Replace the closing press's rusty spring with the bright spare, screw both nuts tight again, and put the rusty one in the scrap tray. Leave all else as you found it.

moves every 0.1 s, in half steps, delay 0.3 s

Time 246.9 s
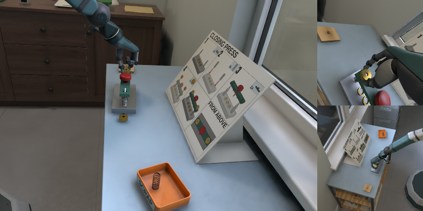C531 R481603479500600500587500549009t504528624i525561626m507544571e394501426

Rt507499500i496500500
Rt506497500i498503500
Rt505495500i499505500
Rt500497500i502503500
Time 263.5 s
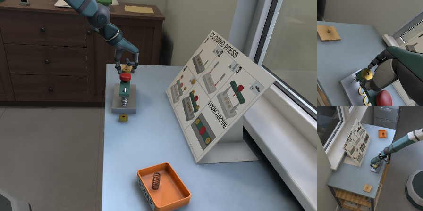C531 R481604479500600500587500549022t515521624i515573625m507543574e395502426

hold
hold
Rt500505500i500495500
hold
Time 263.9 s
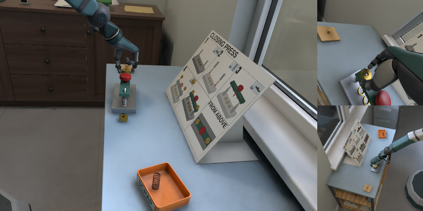C531 R481603479500600500587500549022t515521624i515573625m507543574e394501426

hold
Rt500499500i500495500
Ri500495500
Ri500495500
Ri500495500
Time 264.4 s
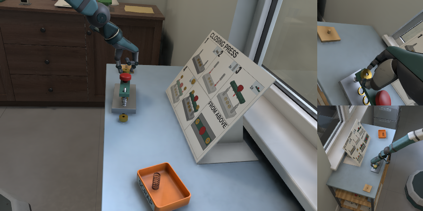C531 R481603479500600500587500549017t515524624i515568625m507543574e394501426

R500500498t500503499i500498499
Rt501508499i501494498m500500498
Rt501512498i501490497m500500497
Rt501512498i502489497
Ri502488497m500500497
Rm500500497
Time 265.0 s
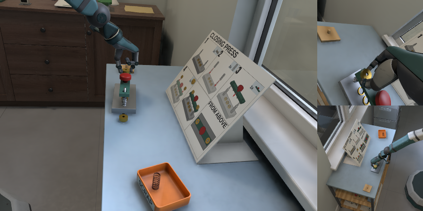C531 R481603479500600500587500549015t515524624i515564625m507543573e394501426

Rm500500497
Rm500500497
hold
Rm500500497
hold
